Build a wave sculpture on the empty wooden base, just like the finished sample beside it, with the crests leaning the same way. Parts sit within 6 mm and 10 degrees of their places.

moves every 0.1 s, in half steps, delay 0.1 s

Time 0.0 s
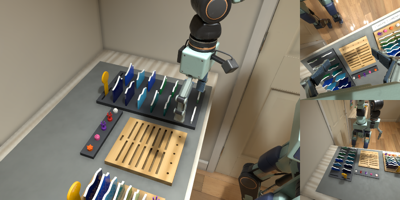C540 R534613374499600500450500413138e610500387

hold
B504498506
B514492521
B527485539
B535481550
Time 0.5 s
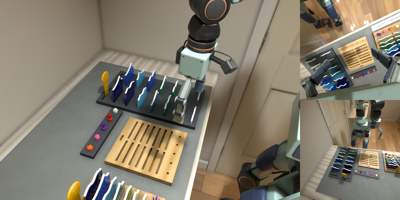C540 R532613373499600500454500411138e608500388

B536481551
B531483544
B518490526
hold
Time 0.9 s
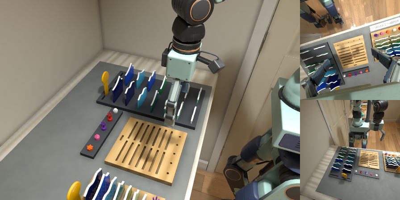C540 R524614371499600500467500406138e597500396

hold
hold
hold
hold
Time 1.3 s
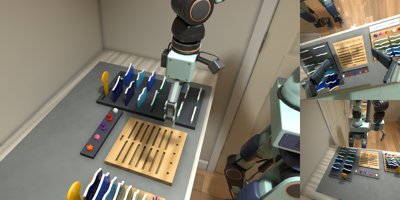C540 R524613370499600500467500406138e596500397

hold
R492504509500504500460
R481510519500510500460
R464518537500528500460
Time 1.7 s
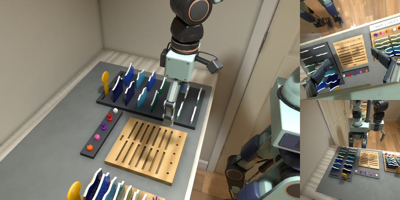C540 R523614372499600500465500406133e596500397

R451524550500546500460
R440530562500556500460
R432534569500562500460
R430534569500564500460
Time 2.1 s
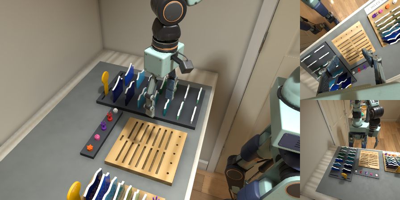C540 R512620383500600500435500424079e587504400

R430534569503564501460
R432532569503562501473
R432532569501564502500
R432534569501564502500
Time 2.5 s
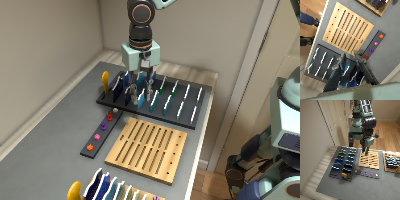C540 R497627399500600500407500464030e574513404

R432534569503562501500
R432538567503562501500
R437542563501558504500
R446548554501548504500e456558521
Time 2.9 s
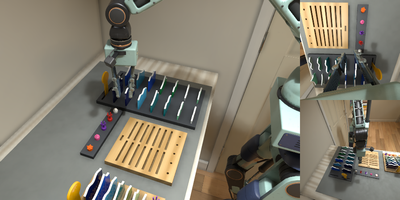C540 R483635414501600500401501511030e562525406

R456550544501538502500
R468554532501522502500
R481550519
R492538507
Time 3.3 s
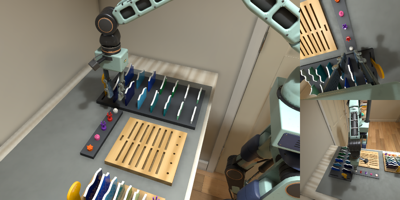C540 R474646423500600500406500534030e553538410

R497526503
R500512500
hold
hold
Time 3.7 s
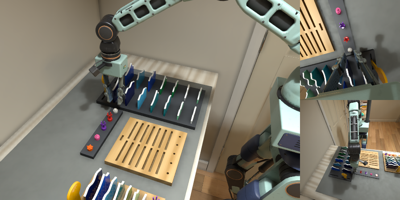C540 R473651424500600501406500533030e551541411

hold
R499514498
R499530496500498500500
R499542496
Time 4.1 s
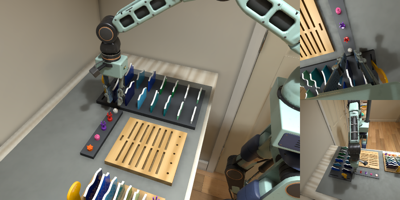C540 R473653423500600501406499533030e551541411

R499544498
R500540500
R500532500
R500520500
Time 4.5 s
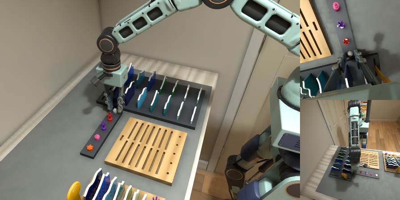C540 R473662423500600501405500532030e548546411

hold
hold
R500498500500500500470
hold
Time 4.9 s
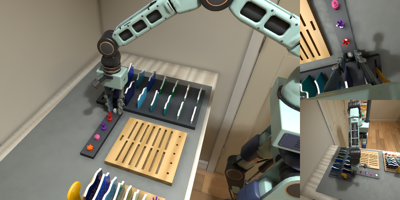C540 R473663423500600501405499532030e547548411

R500500500
hold
hold
hold
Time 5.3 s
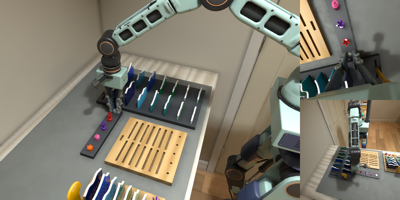C540 R473663423500600501405499532017e547548411

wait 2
R500488500
R500472500
R505458496
R510452491
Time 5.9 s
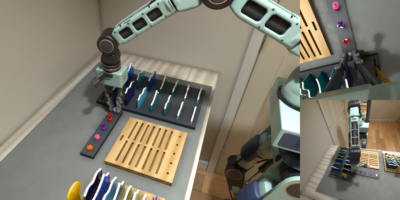C540 R473660423500600501405499532017e548546411

R520456477
R530464465
R544476449
R555486437
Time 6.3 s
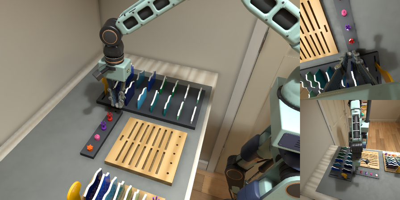C540 R477651418499600501405499532017e553537408

R564496426
R568502420e534454470
R570506420
R571508422
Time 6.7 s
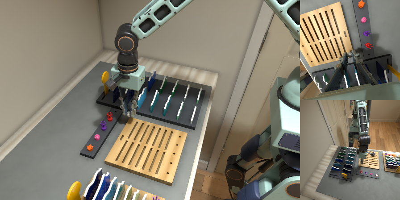C540 R490650403499600501405499532017e560526401

R570508420
R570506420
R569506422
R570508420
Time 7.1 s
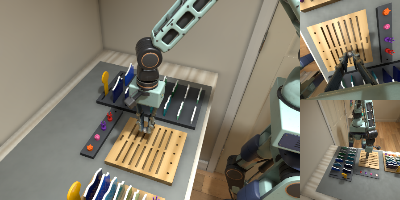C540 R505651385499600501405499532017e566519392

R567508423
R563508429
R552512441
R537516458
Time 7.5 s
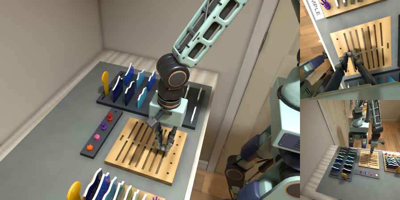C540 R520653368499600501405499532017e572514382

R520520477
R508518493
R502512499
hold
